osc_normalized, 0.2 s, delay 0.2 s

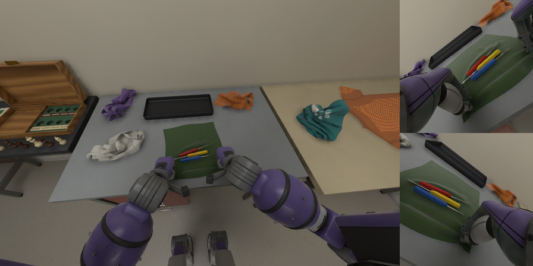R 341 -108 816, -3 0 -100, 100 0 -3, 0, tips 15 42 125, 23 53 126, 4 49 126, -13 47 121. L 321 89 816, 0 -1 -100, -100 1 0, 0, tips 15 -39 125, 21 -51 126, 4 -49 125, -12 -47 121. Base. Head -5 55. Camera 142 -6 1341, 57 -5 -82, -9 -100 0

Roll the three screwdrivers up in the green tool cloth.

[0.022, 0.000, 0.070, -0.013, 0.001, 0.015, 1.00, 0.000, 0.000, 0.000, 0.000, 0.000, 0.000, 0.000, 0.000, 0.000, 0.000, 0.000, 0.000, 0.022, 0.004, 0.074, 0.000, 0.014, 0.015, 1.00, 0.000, 0.000, 0.000, 0.000, 0.000, 0.000, 0.000, 0.000, 0.000, 0.000, 0.000, 0.000, 0.000, 0.000, 0.000, 0.000, 0.000]
